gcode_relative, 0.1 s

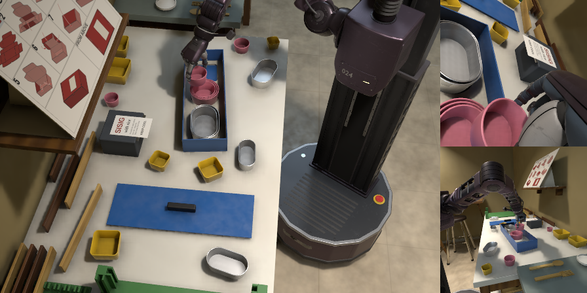R 324 -442 112, 0 0 -100, 100 -5 0, 41, tips 13 3 105, 13 75 106, 6 37 53, -8 35 48, -18 34 43. Base. Camera 1166 309 1196, -48 -37 -79, -62 79 0

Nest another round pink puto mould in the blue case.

G91 G1 X-1.5 Y6.5 Z-1.9 A0.1 B0.0 C-0.6 S26.1
